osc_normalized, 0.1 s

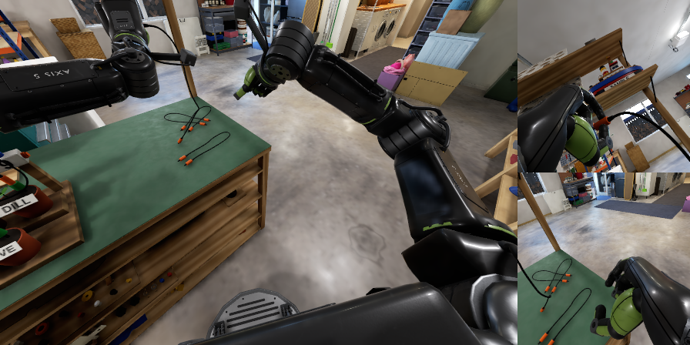R 590 -71 282, 39 58 -71, 84 -55 0, 19, tips 17 23 106, 17 71 108, 6 44 74, -10 40 66, -22 39 60. L 709 161 415, 94 19 -30, -29 -6 -95, 0, tips 17 -36 105, 19 -57 108, 6 -45 62, -10 -42 56, -22 -42 51. Base. Camera 101 -16 491, 65 -14 -74, -21 -98 0

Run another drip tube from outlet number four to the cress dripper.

[0.013, 0.087, -0.024, 0.011, 0.005, 0.052, 0.58, 0.000, 0.000, 0.000, 0.000, 0.000, 0.000, 0.000, 0.000, 0.000, 0.000, 0.000, 0.000, 0.000, 0.000, 0.000, -0.022, -0.002, 0.147, -0.003, -0.035, -0.014, 0.99, 0.000, 0.000, 0.000, 0.000, 0.000, 0.000, 0.000, 0.000, 0.000, 0.000, 0.000, 0.000, 0.000, 0.000, 0.000, 0.000, 0.000, 0.000]
